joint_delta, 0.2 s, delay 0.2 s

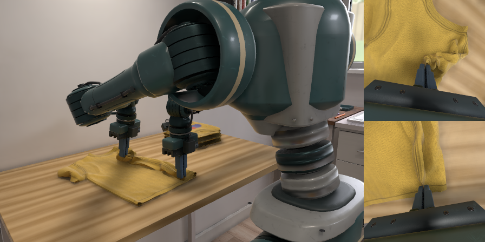R joints 70 10 -98 105 -112 85 91, 319 34 824, 0 0 -100, 11 -99 0, 2. L joints 68 16 -79 68 59 -82 70, 574 90 839, 17 6 -98, 31 -95 0, 3. Torso joints 404. Base. Camera -305 561 1186, 74 -63 -23, -65 -76 -2

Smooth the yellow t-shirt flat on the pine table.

R498499498497497498500502 L497499500496498502504519
